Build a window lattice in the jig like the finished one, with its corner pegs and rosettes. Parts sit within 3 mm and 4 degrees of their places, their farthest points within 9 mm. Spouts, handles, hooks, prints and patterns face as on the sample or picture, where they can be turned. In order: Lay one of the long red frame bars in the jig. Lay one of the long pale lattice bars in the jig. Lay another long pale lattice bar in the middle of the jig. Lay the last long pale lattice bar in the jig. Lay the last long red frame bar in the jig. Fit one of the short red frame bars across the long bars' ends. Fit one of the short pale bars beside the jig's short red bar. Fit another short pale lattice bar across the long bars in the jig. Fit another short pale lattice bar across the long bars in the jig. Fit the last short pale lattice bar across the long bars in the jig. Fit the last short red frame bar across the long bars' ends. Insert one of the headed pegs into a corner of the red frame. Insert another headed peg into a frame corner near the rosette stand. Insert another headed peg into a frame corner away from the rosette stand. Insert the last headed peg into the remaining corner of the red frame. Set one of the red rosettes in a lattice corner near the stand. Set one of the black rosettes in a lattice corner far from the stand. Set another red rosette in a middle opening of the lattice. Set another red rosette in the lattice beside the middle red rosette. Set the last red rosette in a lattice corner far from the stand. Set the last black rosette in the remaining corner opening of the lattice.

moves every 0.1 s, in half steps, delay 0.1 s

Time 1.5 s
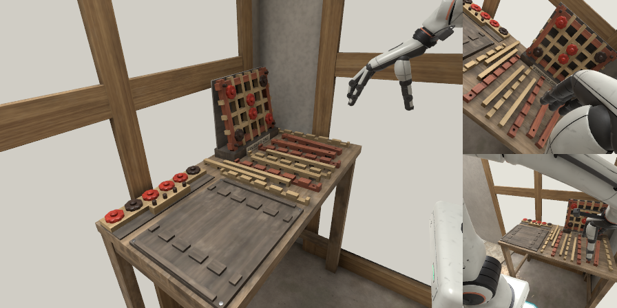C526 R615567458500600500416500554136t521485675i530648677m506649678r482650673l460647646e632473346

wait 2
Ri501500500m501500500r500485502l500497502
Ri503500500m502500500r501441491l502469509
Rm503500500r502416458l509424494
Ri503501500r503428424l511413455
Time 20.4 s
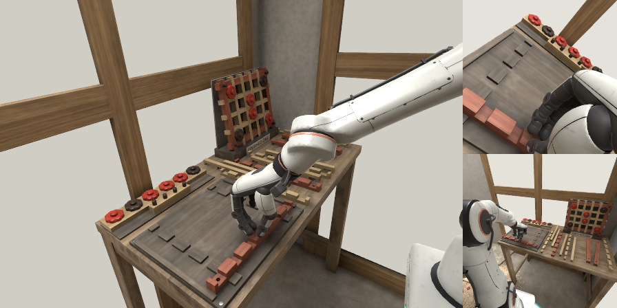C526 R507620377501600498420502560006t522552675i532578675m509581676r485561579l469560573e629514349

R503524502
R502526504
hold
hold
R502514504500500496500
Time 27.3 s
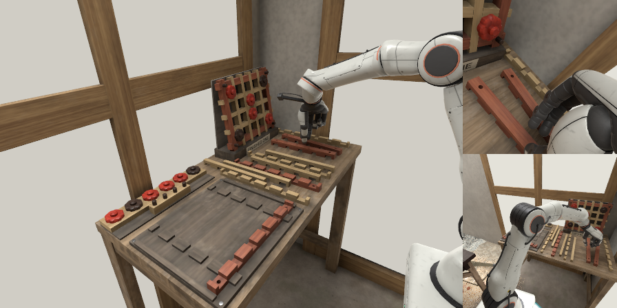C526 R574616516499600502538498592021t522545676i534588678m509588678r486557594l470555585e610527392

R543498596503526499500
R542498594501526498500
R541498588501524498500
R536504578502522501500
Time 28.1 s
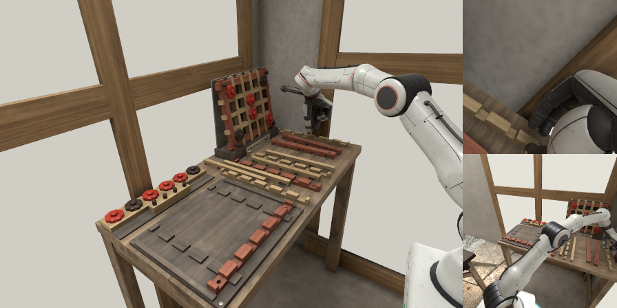C526 R588620545500600502562499578021t522545676i534588678m509587678r486557594l470555585e606551417

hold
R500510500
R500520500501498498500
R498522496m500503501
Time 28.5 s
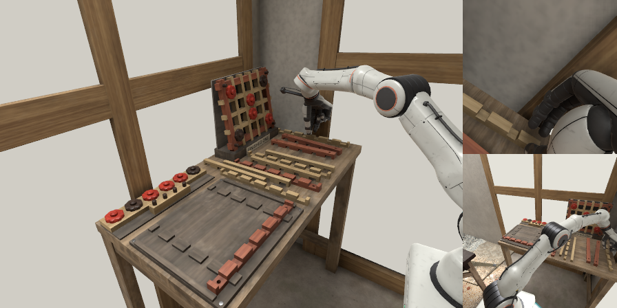C526 R587623545501600503561497579021t522545676i534588678m509587678r486557594l470555585e606551417

R495514492499500502500t499498501i500501500m500505501
R495508492498500503500
R497508493t500499500i500501500m500501500
R499512494
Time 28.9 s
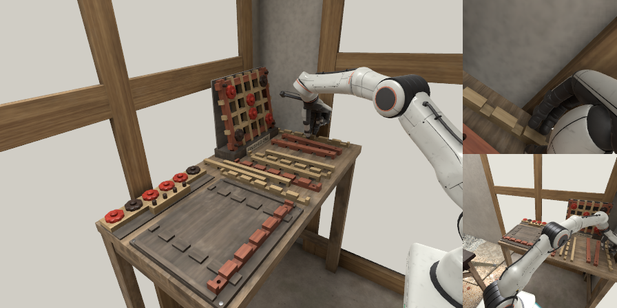C526 R587625544500600502562499579025t521543677i534589678m509591678r486557594l470555585e606551417

R499516494
R499508497499500502500
hold
R501496498500500500500
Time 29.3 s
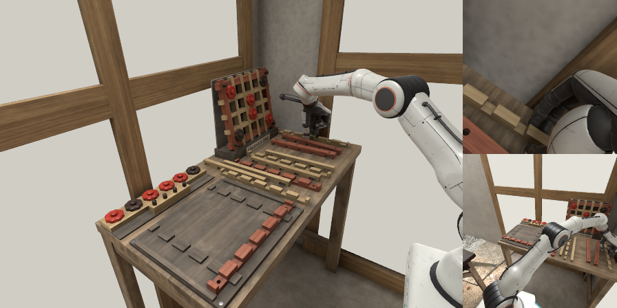C526 R587628544499600501562500579025t521544676i534589678m509590678r486557594l470555585e606552417

Rt500502500i500496500m500496500
Rt500504500i500494500m500494500
Ri500494500m500494500
Rt500504500i500494499m500494499
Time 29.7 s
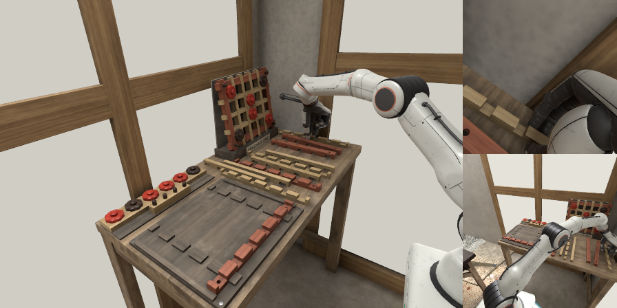C526 R587628544499600501561500579017t522547676i534585678m509585678r486557594l470555585e606552417

Rt500499500i500498499m500494499
Rt500506498i499496499m500497498r500500499
Rt502519494i498491497m499492496r500500496l500501497
Rt503532488i497486495m499488493l501501496
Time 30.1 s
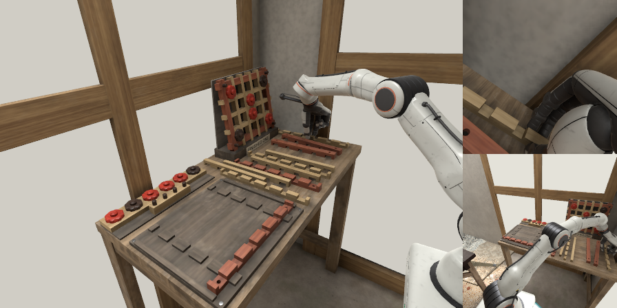C526 R586628544499600501561500579013t522548676i534582678m509582678r486557592l470556583e606552417

Rt503533487i497485494m499486493r500500496
Ri497484494r500500496l501501496
Rt503531488m499485493r500500496
Rr500500496l501501497
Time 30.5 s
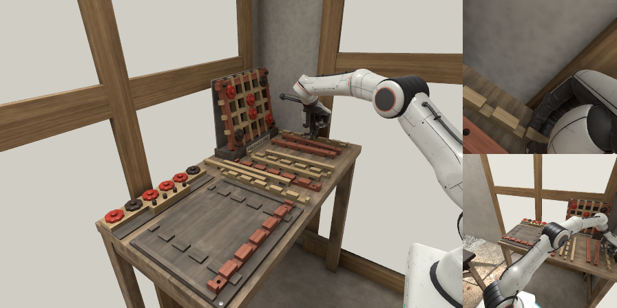C526 R587628544499600501561500579012t521549676i534582678m509582677r486557587l470557578e606552417

R502494497r500501496l500501497
R502476497
R501458498r500501496l500501497
R499452497
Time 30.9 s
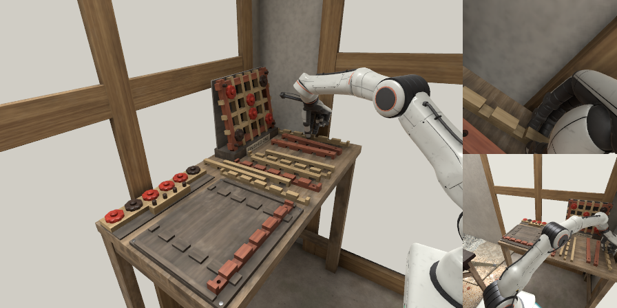C526 R587623544499600501561499579012t521549676i534582678m510582677r486558583l470558575e606551417

R499460497t504531488r499501497l500501497
R499474497
Rr499502498
hold
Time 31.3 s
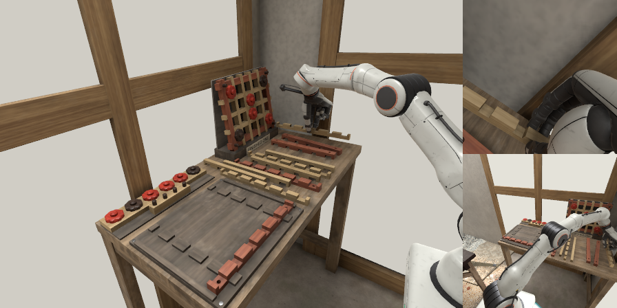C526 R587618544499600501561500579012t522549676i534582678m510582677r486559580l469559573e606550416

hold
R496480491500498500500r500502499
R489466476500494500500
R475470451500486500500
R462488426500480500500
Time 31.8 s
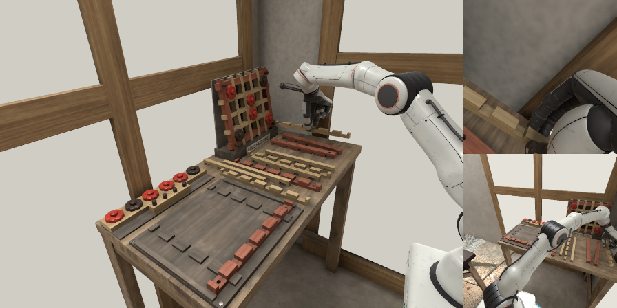C526 R585614541499600501559500581012t522549676i534582678m510582677r486561579l469559572e606544411

R453496413500476500500
R449498406497474501500t499531488i497481493m499490495
R449498406497474501500t494531488i497478492m499493497
R449496406497472501500t490531488m499497499
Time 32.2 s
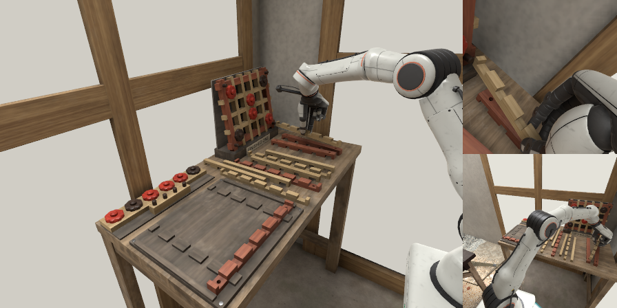C526 R574614522499600500544500590011t528549676i534585679m509578676r486561579l469559572e608530395

R451496407497472501500t496531488i496482493m499489495
R451496409497474501500t500530488m499486493
R449496408497474501500
R449498408497474501500
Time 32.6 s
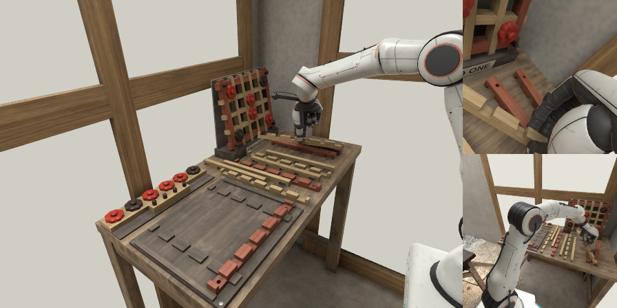C526 R562614502500600500524500597012t521550676i534582678m509584678r486561579l469559572e611522381

R452498408496474502500
R451496407496474502500
R451496409497474501500
R448498410497474501500
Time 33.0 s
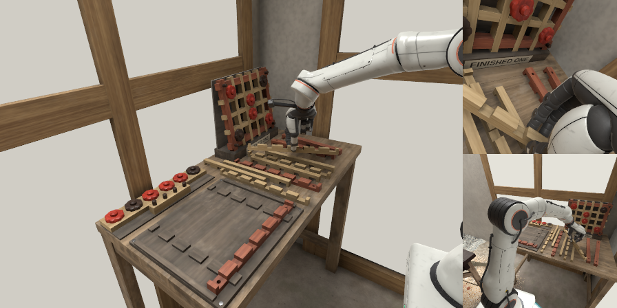C526 R550614482500600499505501600012t521550676i534582678m509584678r486561579l469559572e615517369

R448498410496474502500
R450496411496474502500
R449496408497474501500
R449498408497474501500
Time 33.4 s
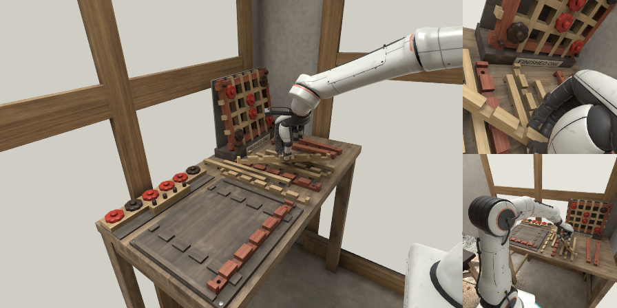C526 R539614462500600499485501599012t521550676i534582678m509584678r486561579l469559572e618515360

R448498410496474502500
R448498410496474502500
R448498410496474502500
R448496410494474501500
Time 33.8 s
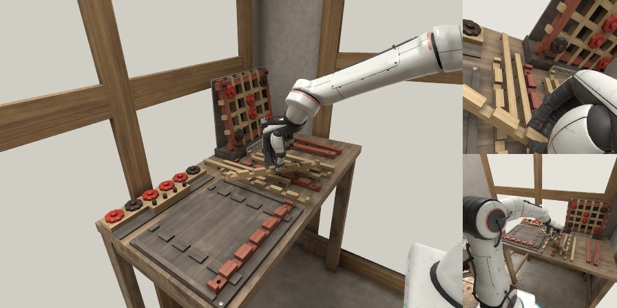C526 R527614442500600498466502594012t521550676i534582678m509584678r486561579l469559572e622514355

R448496410496474500500
R447496412497474501500
R449498413496474502500
R448498410496474502500
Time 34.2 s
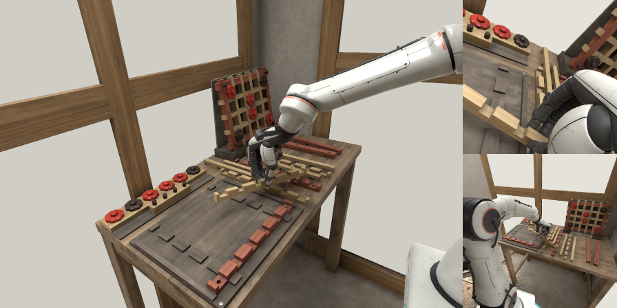C526 R514614419501600497446503584012t521550676i534582678m509584678r486561579l469559572e623514352

R448498410496474502500
R448498410496474502500
R447498409497474501500
R449498413497476501500
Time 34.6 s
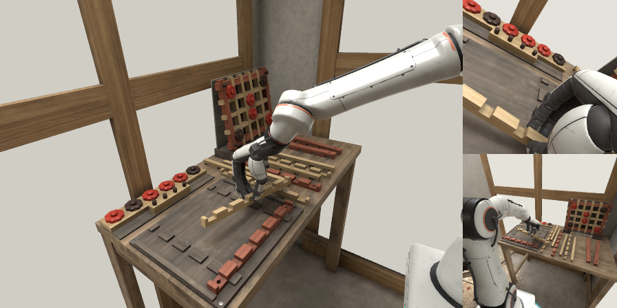C526 R502614399502600497430504572012t521550676i534582678m509584678r486561579l469559572e621514352

R455510426496478502500
R464524441496482502500t504530488m499484493
R480534468
R492532490
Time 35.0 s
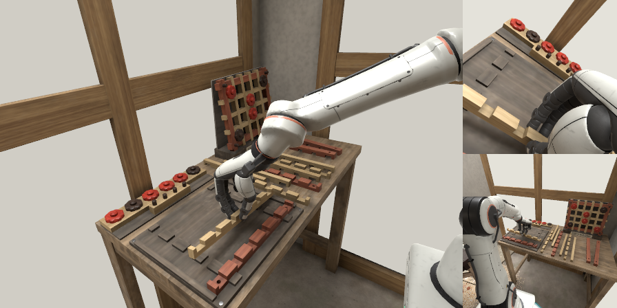C526 R495619386502600496422504562012t521550676i534582678m508583678r486561579l469559572e616515352

R499520502
hold
R502500501
hold
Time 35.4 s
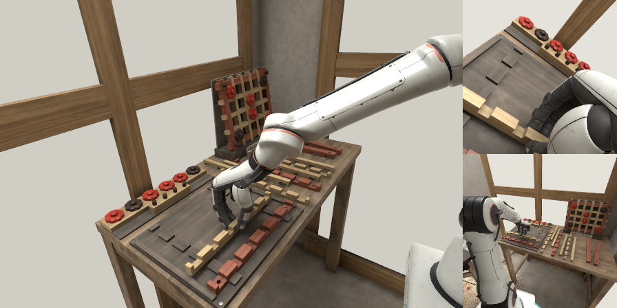C526 R494622386502600496422504562012t521549676i534582678m508583678r486561579l469559572e615515352

hold
R508498498502502504500
R514498497505504508500
R514502497
R507506500502500501500
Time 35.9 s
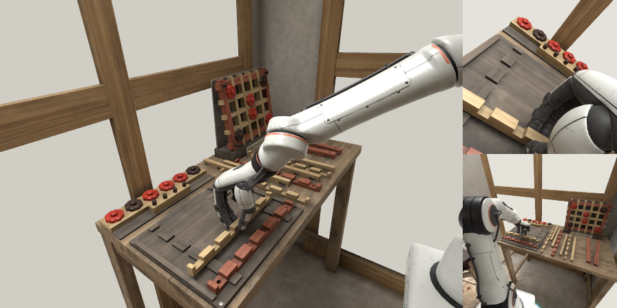C526 R496622386499600498423500564012t521549676i534582678m508583678r486561579l469559572e618515351

R501506503503500499500
R501504503503500499500
R501502503502500501500
R501500503502500504500
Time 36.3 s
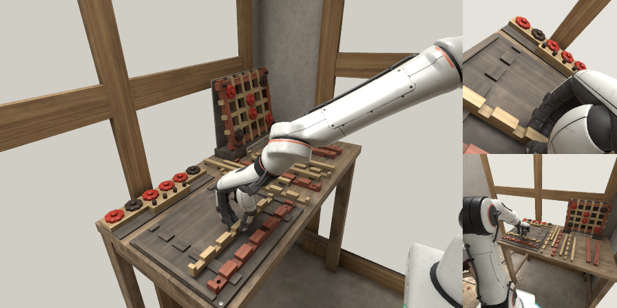C526 R496623386499600500423499564012t521549676i534582678m508583678r486561579l469559572e617515351

R501500503504500505500
R499500502506500506500
R500502500506500509500
R501504498505500508500t503531488m500487494
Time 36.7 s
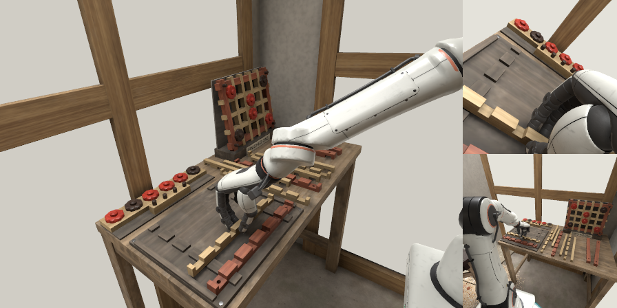C526 R496624386495600504423493563012t521548676i534581678m508582678r486561579l469559572e619514351

R503506499
R502504501501500503500
R502502501
hold
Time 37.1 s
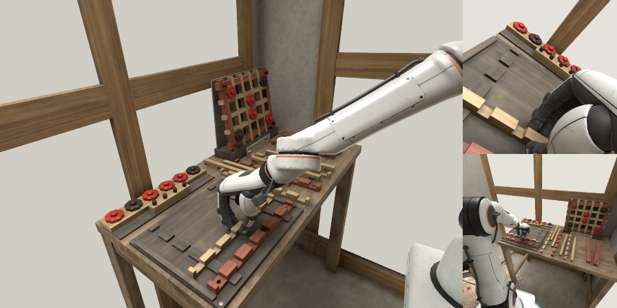C526 R496625386493600505423491563012t521548676i534581678m509582678r486561579l469559572e619514351

R501500503
hold
Rt502524492i498488496m499490496
Rt500508498i499496499m500497499
Rt500499500i500501500m500501500
Rt500499500i500501500m500501500
Rt500499500i500502500m500502500
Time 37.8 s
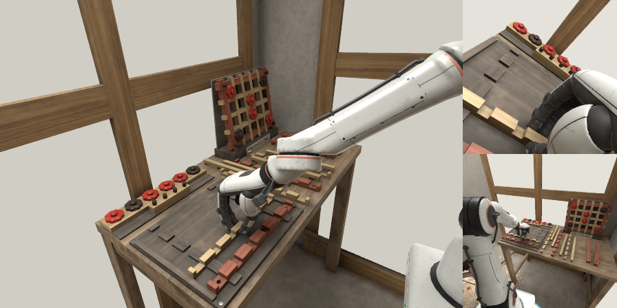C526 R496625386493600505423491563015t521546676i534582678m509583678r486561579l469559572e619514351

Rt500499500i500503500m500502500
Rt500496500i500506500m500506500r500499502l500499502
Rr500496505
Ri500504500r500497508l501497507
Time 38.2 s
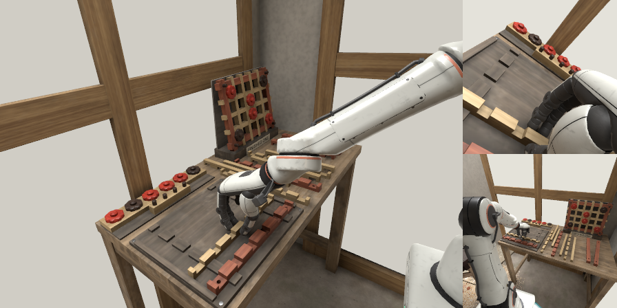C526 R496625386493600505423491563022t521543676i534587678m509587678r486560581l469559573e619514351

Rt500501500r500499505l501498505
Rr500500504l501497505
Rr500500503l501498504
hold
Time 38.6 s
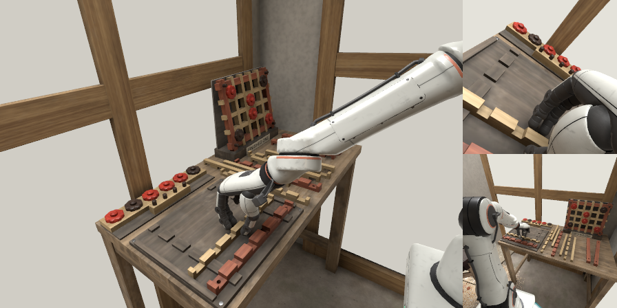C526 R496625386493600505423491563025t521543676i534589678m509590678r486557588l470555580e619514351

Rr500500503l501500503
R503496499r500500503
R503478499r500500503l500501502
R503456502t500502500i500497500m500497500r500500503l500501502
